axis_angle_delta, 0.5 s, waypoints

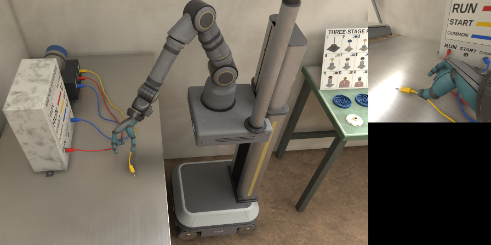R 447 263 52, -5 66 -75, 100 7 0, 27, tips 13 12 105, 12 67 106, 5 37 62. Base. Camera 357 981 943, -11 -68 -73, -99 12 4

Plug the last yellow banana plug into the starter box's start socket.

position: -1.1 1.5 -2.1; rotation: 0.03 0.01 1.00 13.5; gripper: 2.8; thumb: 0.0 0.0 0.0; middle: 0.0 0.0 -0.1
